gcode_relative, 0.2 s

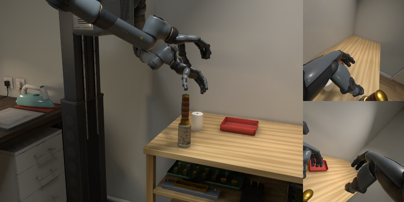R 534 -39 393, 33 29 -90, 57 70 43, 55, tips 17 11 124, 27 82 125, 6 83 125, -16 83 121. L 480 89 245, 47 -50 -72, -65 -75 10, 78, tips 17 0 123, 28 -94 125, 6 -94 125, -17 -94 121. Base. Camera 1063 -1261 601, -50 82 -28, 86 52 0

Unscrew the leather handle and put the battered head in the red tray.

T1 G91 G1 X-11.9 Y15.8 Z-31.2 A-2.3 B9.5 C-11.0 S55.4
T2 G91 G1 X-11.1 Y-9.8 Z-23.8 A0.8 B-1.2 C-2.1 S77.9
